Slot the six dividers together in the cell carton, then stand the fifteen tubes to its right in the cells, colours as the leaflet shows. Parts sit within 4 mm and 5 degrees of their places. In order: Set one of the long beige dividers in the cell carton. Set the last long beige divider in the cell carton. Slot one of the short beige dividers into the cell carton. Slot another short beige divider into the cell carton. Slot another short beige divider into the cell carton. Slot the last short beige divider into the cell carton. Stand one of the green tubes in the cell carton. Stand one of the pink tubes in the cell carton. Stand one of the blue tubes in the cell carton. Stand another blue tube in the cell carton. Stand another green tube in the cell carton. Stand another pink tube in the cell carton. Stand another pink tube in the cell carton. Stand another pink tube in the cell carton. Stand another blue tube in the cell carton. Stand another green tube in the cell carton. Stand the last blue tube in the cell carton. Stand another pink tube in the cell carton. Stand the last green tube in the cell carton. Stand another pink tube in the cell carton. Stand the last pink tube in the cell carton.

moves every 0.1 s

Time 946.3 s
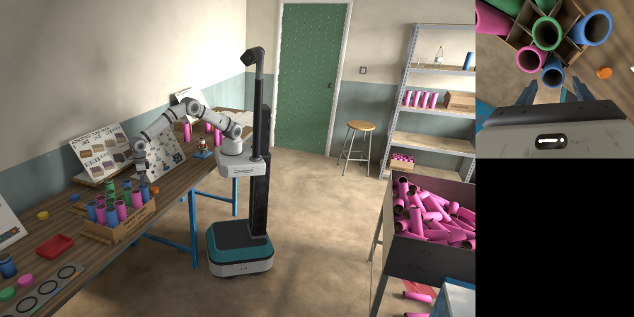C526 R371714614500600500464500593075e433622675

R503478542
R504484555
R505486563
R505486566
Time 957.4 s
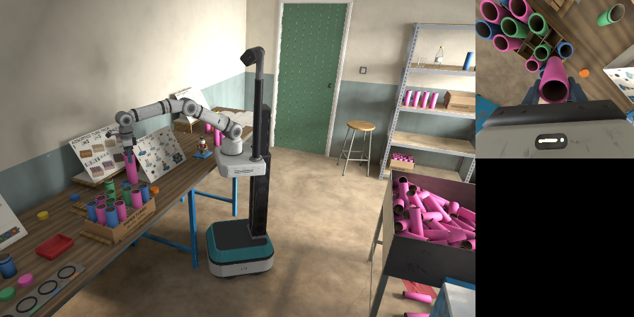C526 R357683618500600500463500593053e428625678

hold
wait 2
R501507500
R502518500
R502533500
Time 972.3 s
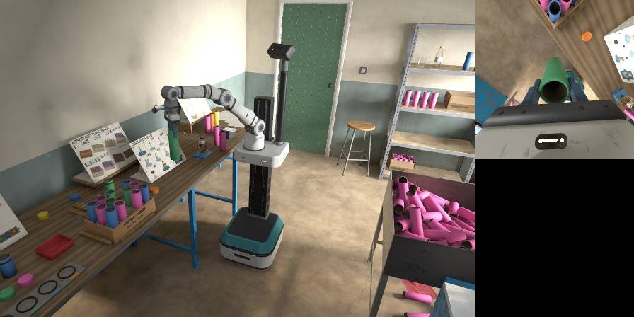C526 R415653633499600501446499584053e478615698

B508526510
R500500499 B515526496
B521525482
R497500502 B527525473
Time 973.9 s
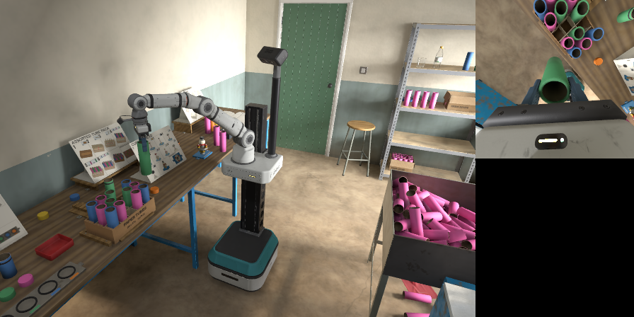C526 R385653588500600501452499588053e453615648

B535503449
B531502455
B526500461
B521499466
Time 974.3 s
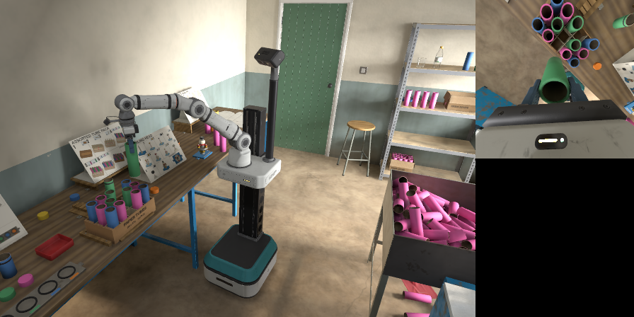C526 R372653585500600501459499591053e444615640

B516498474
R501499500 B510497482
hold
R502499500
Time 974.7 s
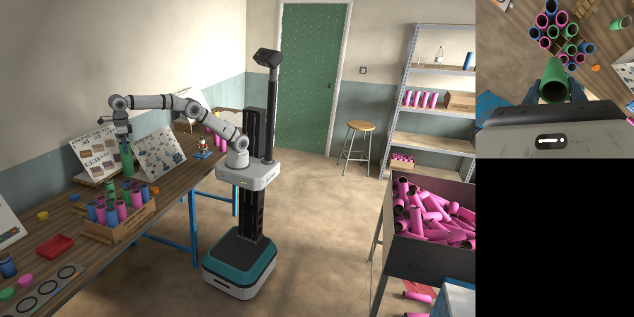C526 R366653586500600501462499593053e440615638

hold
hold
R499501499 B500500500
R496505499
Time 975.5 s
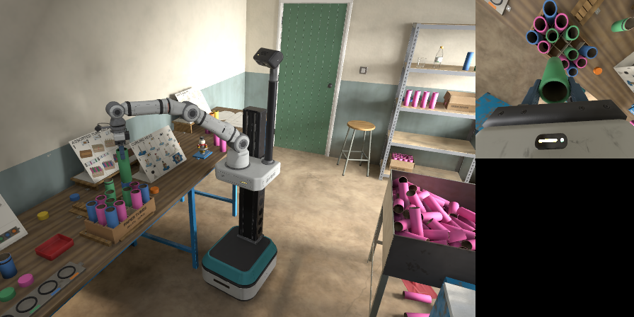C526 R361664585500600500464500593053e436620637

R493551498500501500500
R498552500
R500553500
R500552501
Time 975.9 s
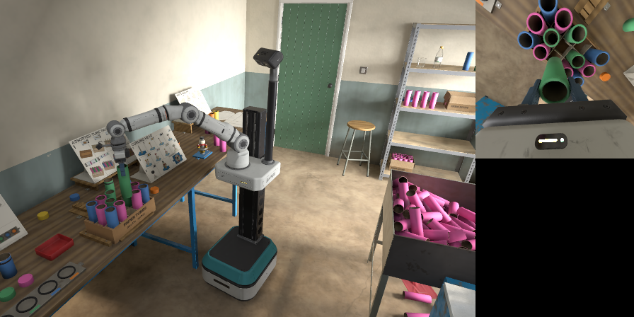C526 R359684584500600501464500593053e435621636

R500550501
R501541500
R501530500
R500520500
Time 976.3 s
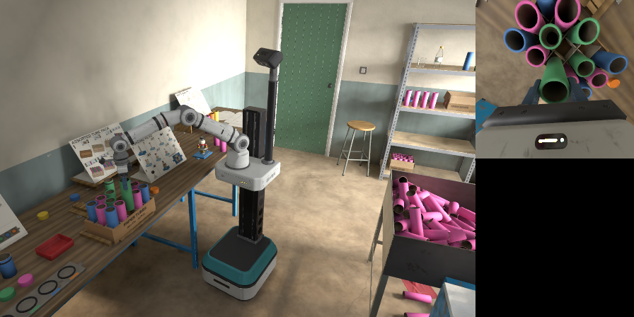C526 R359704584500600500464500593053e433624635

R500515501
R500512500
R500509500
R501505500
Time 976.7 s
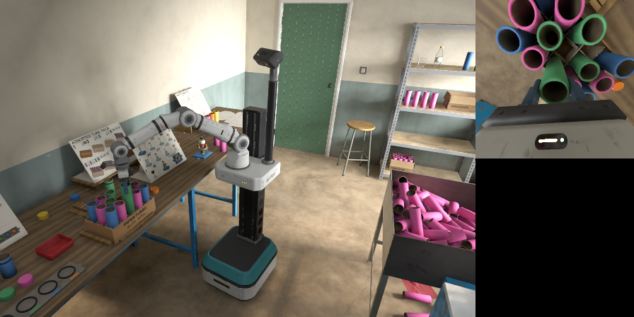C526 R359710584500600500464500593053e432626634

hold
hold
hold
R500507500
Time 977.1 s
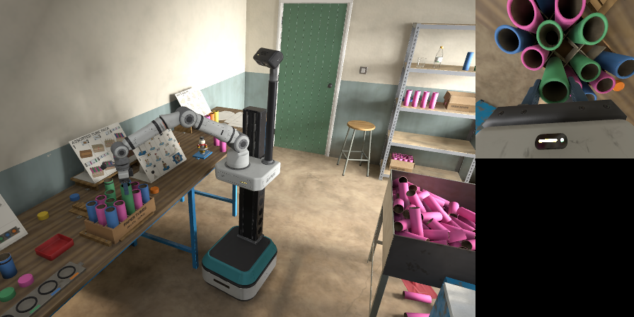C526 R359711584500600500464500593053e432626634

R500517500
R500530500
R500537501
R500532501
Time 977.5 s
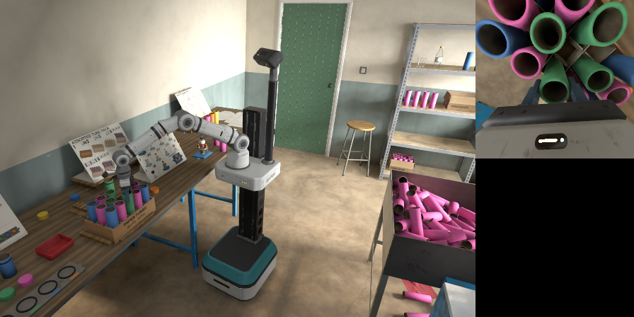C526 R359722584500600500464500593053e430631633

R500522501
R500511500
R501506500500500500513
hold
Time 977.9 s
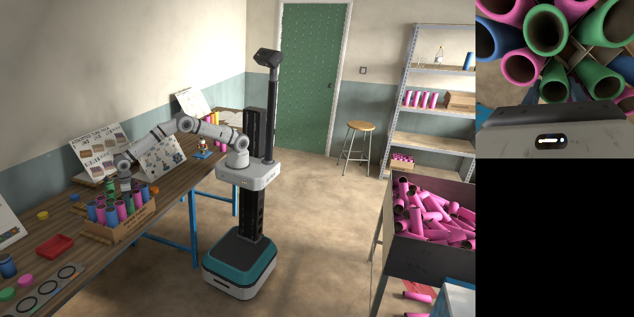C526 R359729584500600500464500593058e429633632

hold
hold
hold
hold
R500492500
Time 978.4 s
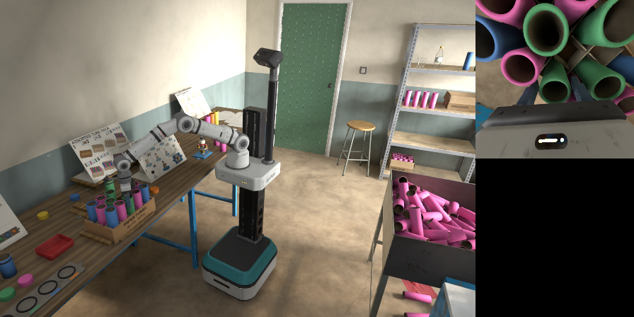C526 R359729584500600500464500593066e429633632

R500482500
R500468502
R502460505500500500510
R506465514
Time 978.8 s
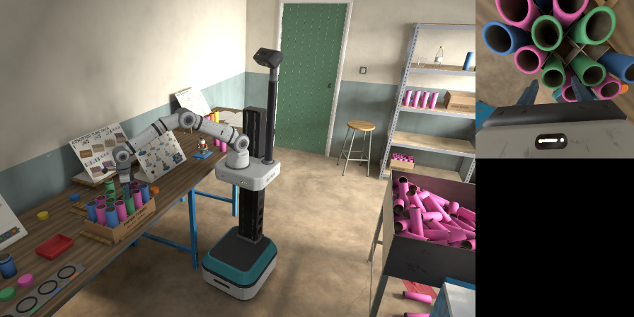C526 R359717585500600500464500593066e431628634

R512477525
R519488541
R525495554
R529498561
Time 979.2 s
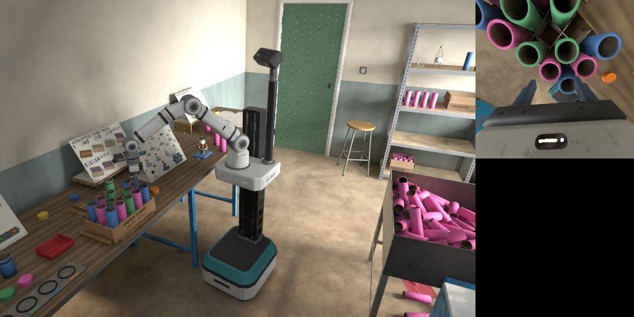C526 R368711605500600500464500593076e438612644

R530498563
R530498563
R530499563
R530499563
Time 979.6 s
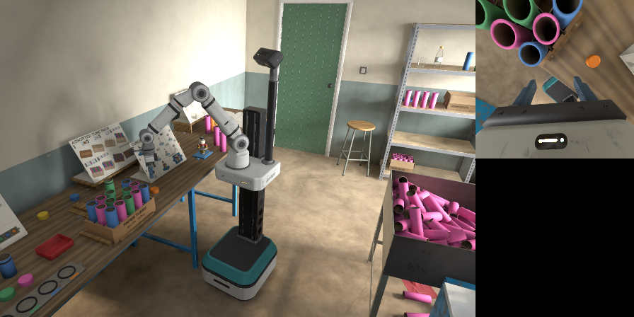C526 R381710632500600500464500593076e448598659

R530499563
R530498564
R530499564
R530499563
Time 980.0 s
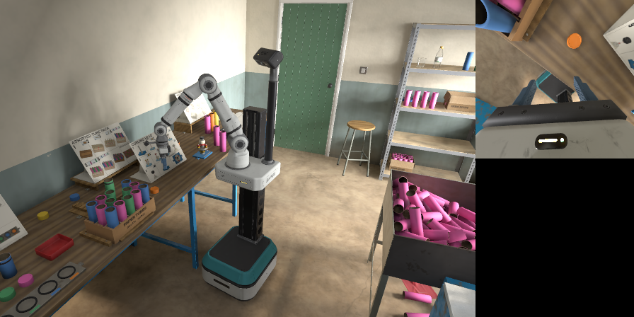C526 R393710659500600500464500593076e459590672

R529499563
R529499564
R529499564
R530499564
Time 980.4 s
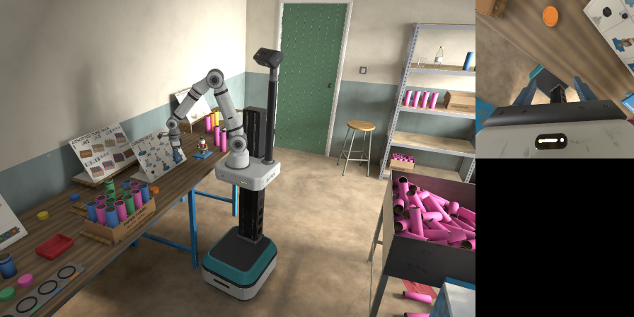C526 R404710683500600499464500593076e469585683

R529498564
R529498564
R529499564
R529499565
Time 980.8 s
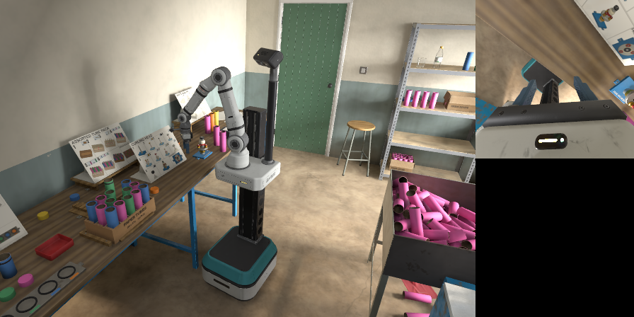C526 R417710710500600499464501593076e477583691

R529499565501499499500
R530499565
R530500565
R529500565
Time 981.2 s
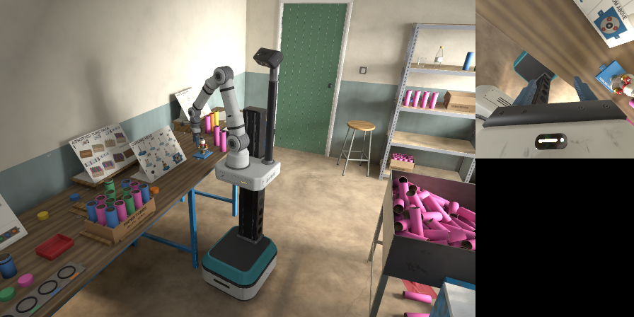C526 R430709737500600499463501593076e480583699

R529499565
R529499565
R530499566
R530499566
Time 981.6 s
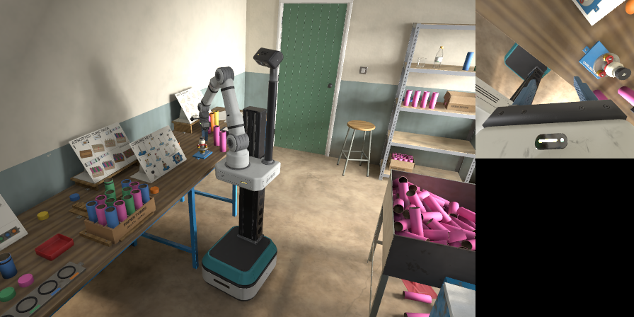C526 R443709768500600499463501593076e481586711

R530499566
R530500565
R530500565
R529500566
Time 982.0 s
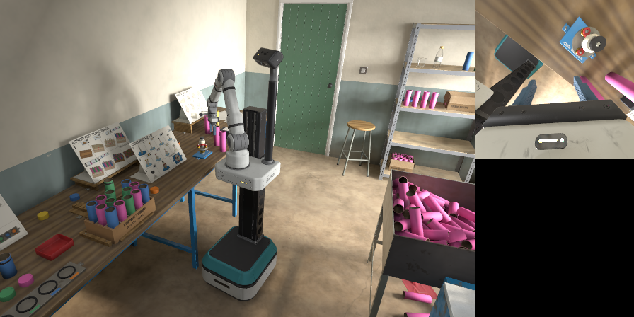C526 R456709795500600499463501593076e483591726

R530499566
R530500565
R529501563
R525504555
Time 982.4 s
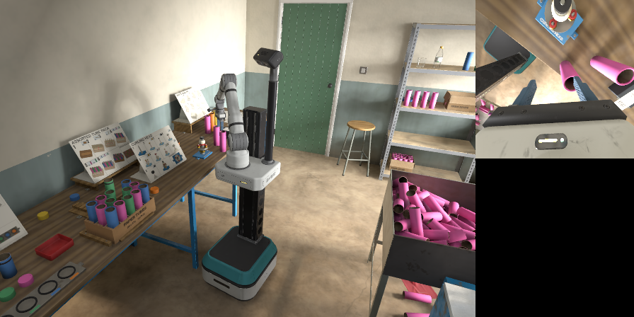C526 R467708819500600499463501593076e486601743

R520508544
R512511529
R506512515
R502507506
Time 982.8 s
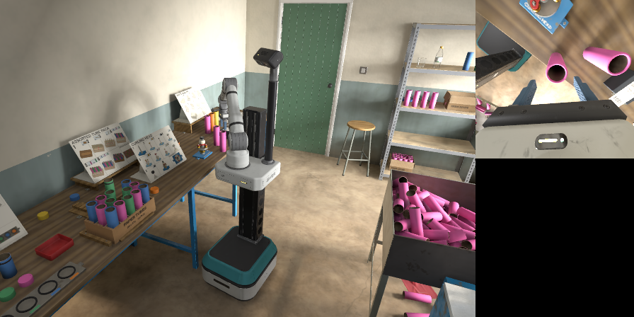C526 R473713832501600500463501593076e488609753

R500502501
hold
hold
hold
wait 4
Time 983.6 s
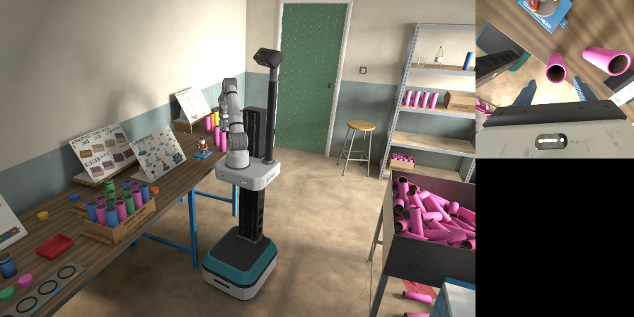C526 R473713832501600500463500593076e488609753

R498504500
R496510500
R496520501
R497527501500499500494
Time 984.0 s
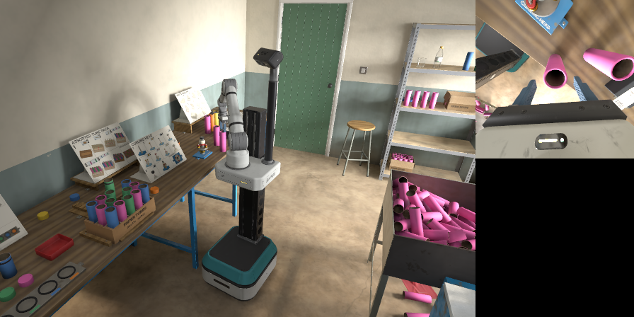C526 R471719832501600500463500593076e487611755

R498528500
R499525499
R500519500
R501513500500501500481
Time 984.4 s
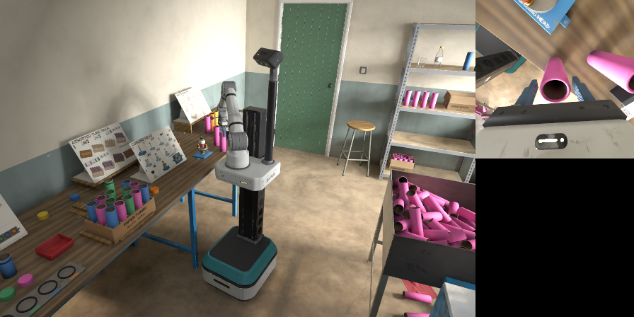C526 R471729832501600500463500593066e486616759

R500506500
hold
hold
hold
hold
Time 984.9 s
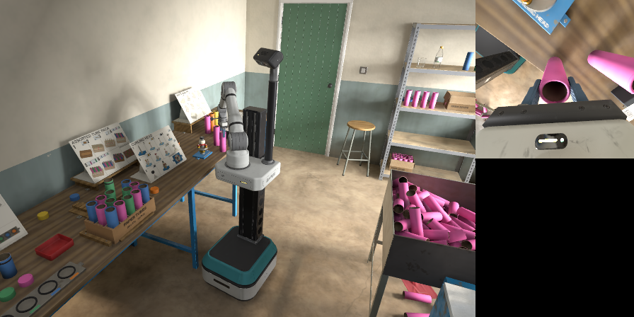C526 R471730832501600500463500593053e486617759

R500492500
R500482500
R500465500
R500450500
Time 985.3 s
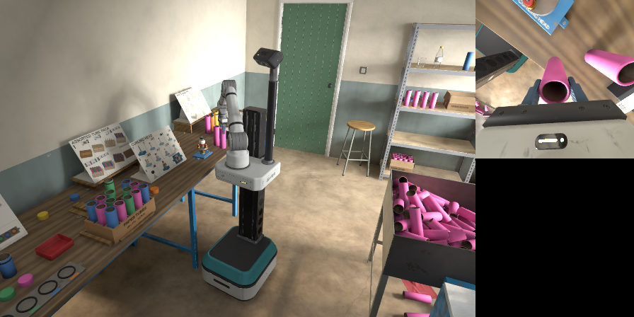C526 R471720833501600500463500593053e487614756

R499441498500499501500
R498441495
R492450485500500500500
R485461473
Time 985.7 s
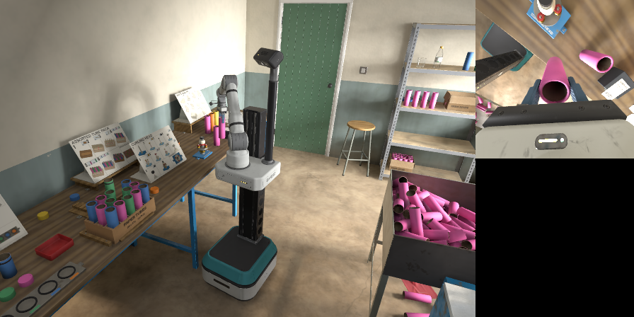C526 R470699830500600500463500593053e488603746

R477468459
R472470449
R469474443
R468479441
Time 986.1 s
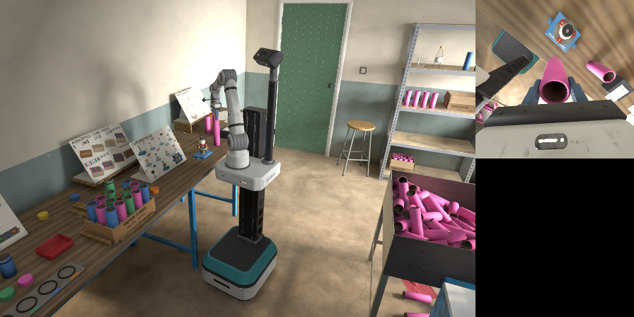C526 R457685806500600501463499593053e487592728

R468487440
R467493438
R466497438
R466498438
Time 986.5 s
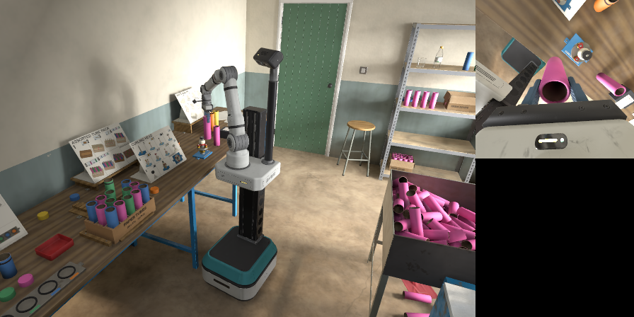C526 R444682779500600501463499593053e487584710

R466499438
R466499437
R466498437
R466498438
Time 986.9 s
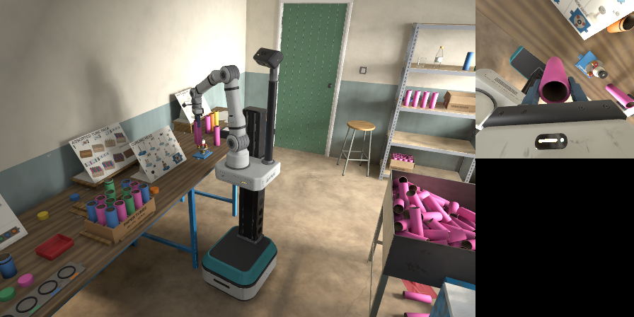C526 R431681756500600501463499593053e489581696

R466499438
R466499438
R466499437
R466498437
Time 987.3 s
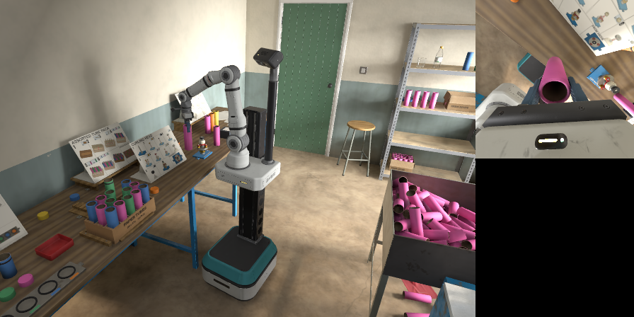C526 R416681726500600501463499593053e490580689

R466498438
R466499438
R466499437
R466499437
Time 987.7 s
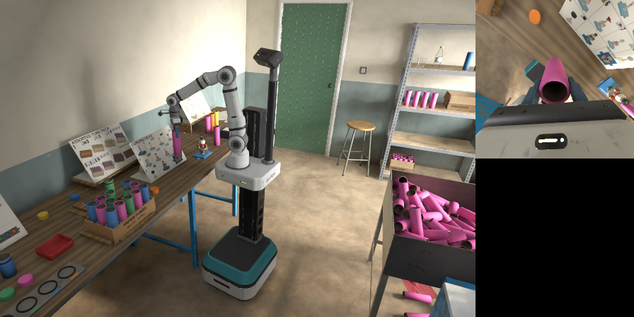C526 R402680699500600501463499593053e485581686

R465499437
R465499438
R465499437
R466499437
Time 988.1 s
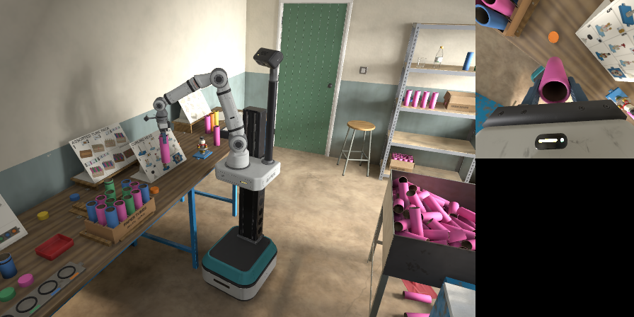C526 R390679676500600501463499593053e474583681

R466499437
R465499437
R465500437
R465500437
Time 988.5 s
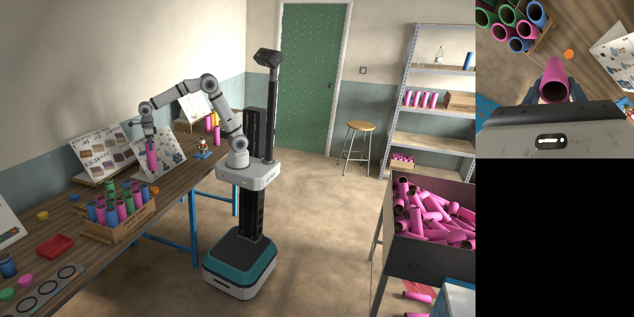C526 R375678646500600501463499593053e460589671

R466500437
R466500437
R466501437
R466501438
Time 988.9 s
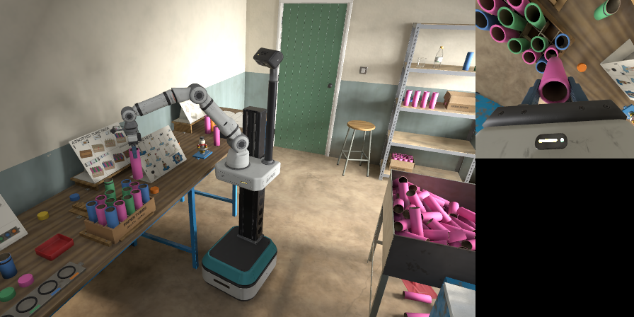C526 R361678619500600501463499593053e445601658

R466502439
R467502441
R472505448
R477508457
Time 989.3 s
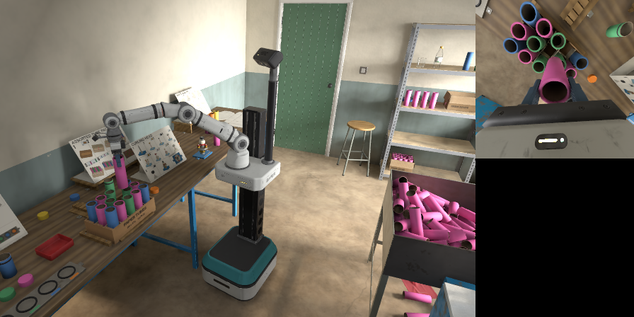C526 R348679596500600501463499593053e430622643

R484510472
R491511484
R496507494
R499503498
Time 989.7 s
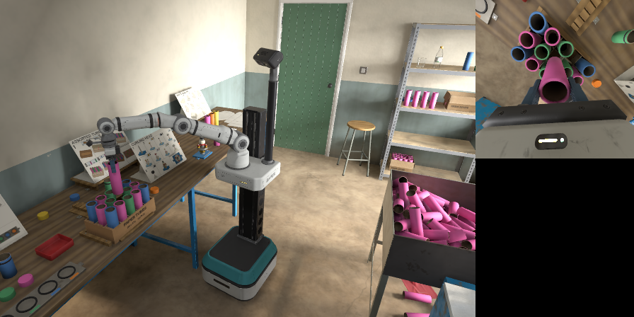C526 R345682590500600501463499593053e424637636

hold
hold
R500508501
R501518501
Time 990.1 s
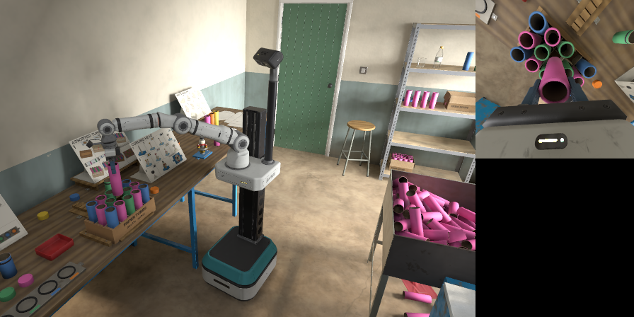C526 R345685590500600500463500593053e424636636

R500533501
R500544500
R500544500
R500536500
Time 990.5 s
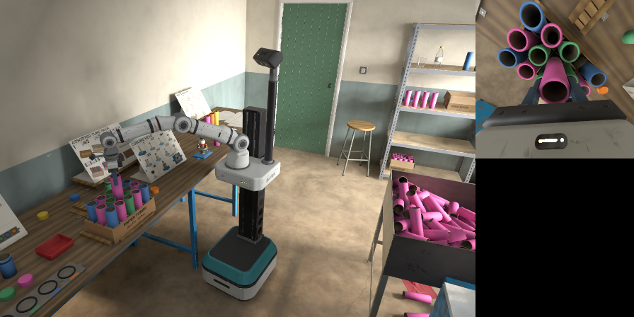C526 R345700590500600500463500593053e425635637

R501525501
R501517501
R500512500
R500511500
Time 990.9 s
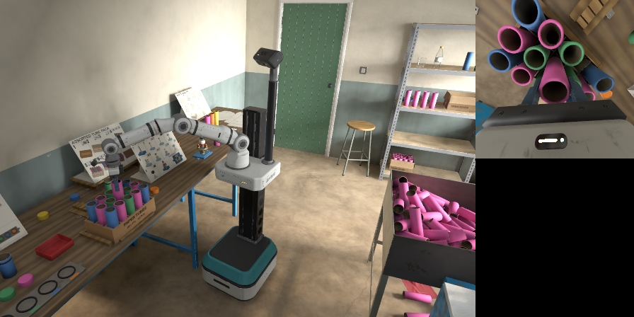C526 R345710590500600500463500593053e424637636

hold
hold
R500499500
hold
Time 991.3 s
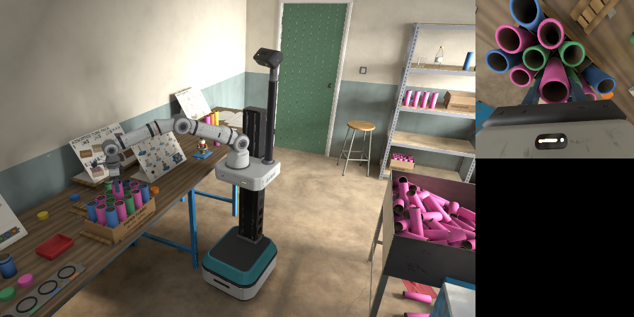C526 R345711590500600500463500593053e424637636

R500501500
R500507500
R500516500
R500528500
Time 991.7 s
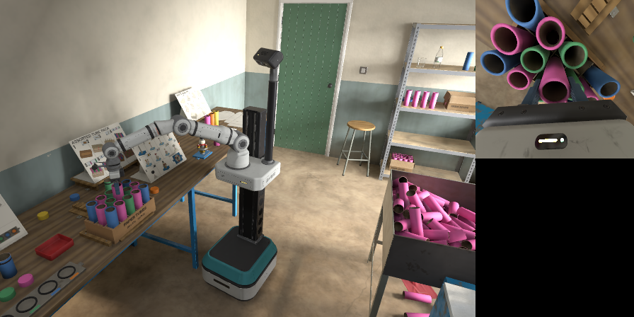C526 R345714590500600500463500593053e423638636

R501536501
R501532501
R500522500
R500512500
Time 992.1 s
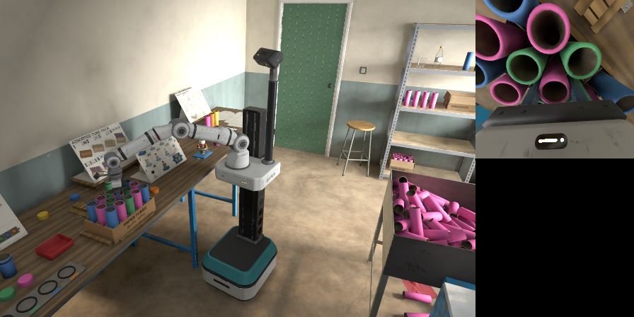C526 R345727590500600500463500593053e422643635

R500506500500500500513
hold
hold
hold
